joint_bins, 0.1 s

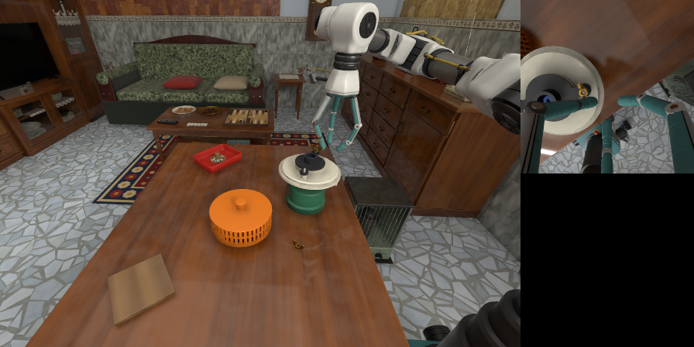R joints 137 86 -113 119 -80 103 11, 379 -368 163, 1 0 -100, -92 -39 0, 35, tips 0 -23 199, 22 12 199, -21 12 199. Torso joints 257. Base. Camera 549 249 470, 4 -83 -56, -100 -5 0

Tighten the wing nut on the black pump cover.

126 124 128 127 129 126 131 52 128 128 128 128 128 128 128 128 128 128 128 128 128
